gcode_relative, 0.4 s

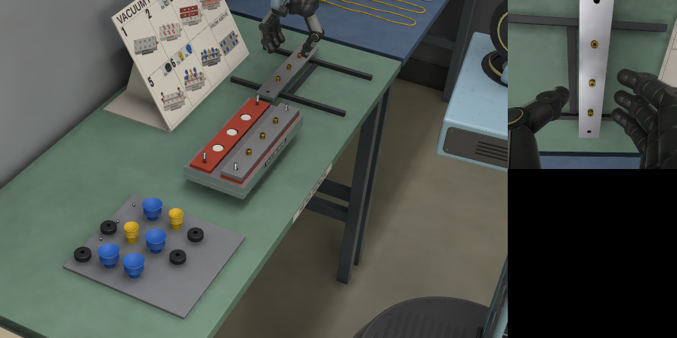R 622 -317 91, 2 1 -100, 100 -10 2, 59, tips 0 -42 176, 30 40 178, 0 40 178, -30 40 178. Base. Camera 105 1472 1144, 25 -75 -62, -93 -35 5

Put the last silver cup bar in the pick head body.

G91 G1 X0.6 Y-7.1 Z-38.8 A0.0 B0.0 C0.0 S58.7
